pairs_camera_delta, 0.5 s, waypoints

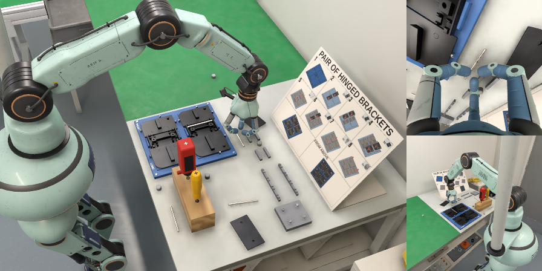R 123 -12 1498, -10 74 66, 93 -16 32, 15, tips 0 -15 133, 13 8 133, -13 8 132. Base. Camera 1927, -1 -67 -74

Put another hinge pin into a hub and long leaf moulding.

position x=+1 y=+19 z=+16 grip=+3 thumb thumb_x=+0 thumb_y=-2 thumb_z=+0 index index_x=+2 index_y=+1 index_z=+0 middle middle_x=-1 middle_y=+1 middle_z=+0 | base forward=+0 left=+0 turn_left=+0.0
